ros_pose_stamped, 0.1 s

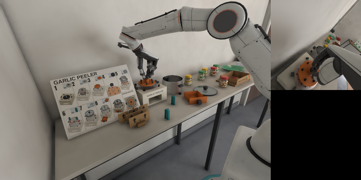R 710 -57 176, 1 0 -100, -10 -100 0, 20, tips 20 46 176, 33 88 178, 9 86 178, -15 61 80, -31 59 72. Base. Camera 172 574 463, 65 -63 -42, -72 -69 -8
pose: {position: {x: 0.7097, y: -0.0574, z: 0.1755}, orientation: {x: -0.999, y: 0.049, z: -0.006, w: 0.002}}
gripper: {position: 0.0201}
thumb: {thumb_x: 0.0201, thumb_y: 0.0459, thumb_z: 0.1762}
index: {index_x: 0.0333, index_y: 0.0882, index_z: 0.1777}
middle: {middle_x: 0.0091, middle_y: 0.0863, middle_z: 0.1780}
ring: {ring_x: -0.0147, ring_y: 0.0609, ring_z: 0.0795}
little: {little_x: -0.0311, little_y: 0.0593, little_z: 0.0724}
base: {forward: 0.0000, left: 0.0000, turn_left: 0.000}

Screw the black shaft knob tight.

pose: {position: {x: 0.7107, y: -0.0568, z: 0.1759}, orientation: {x: -0.987, y: 0.159, z: 0.001, w: 0.002}}
gripper: {position: 0.0053}
thumb: {thumb_x: 0.0221, thumb_y: 0.0593, thumb_z: 0.1724}
index: {index_x: 0.0323, index_y: 0.0818, index_z: 0.1758}
middle: {middle_x: 0.0088, middle_y: 0.0788, middle_z: 0.1750}
ring: {ring_x: -0.0151, ring_y: 0.0615, ring_z: 0.0790}
little: {little_x: -0.0304, little_y: 0.0592, little_z: 0.0726}
base: {forward: 0.0000, left: -0.0001, turn_left: 0.000}
